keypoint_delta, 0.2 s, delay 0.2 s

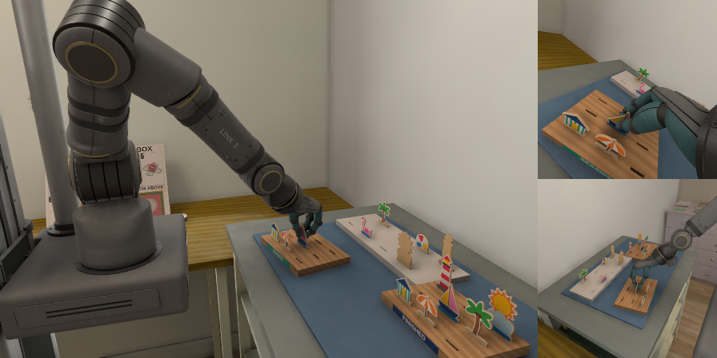R 57 341 766, -7 94 33, 90 -8 42, 1, tips 13 33 105, 17 47 106, 4 46 105. Base. Camera 396, -1 28 96, 100 4 0

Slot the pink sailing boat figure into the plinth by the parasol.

R500500500488502495512500506t500493500i500507500m500507500 B500500500
